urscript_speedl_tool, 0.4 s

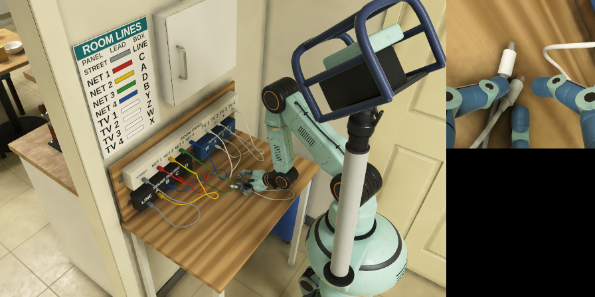R 78 1175 1161, -64 60 48, 32 -36 88, 25, tips 0 -21 147, 17 10 146, -18 10 146. Base. Camera 1200, 0 64 76, 100 1 0

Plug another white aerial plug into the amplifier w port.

speedl(in_tool([-0.017, 0.030, 0.001, 0.00, 0.00, 0.00]), a=5)
rq_move(210)
set_thumb([0.000, 0.000, 0.000])
set_index([0.000, 0.000, 0.000])
set_middle([0.000, 0.000, 0.000])
set_base([0.000, 0.000, 0.000])
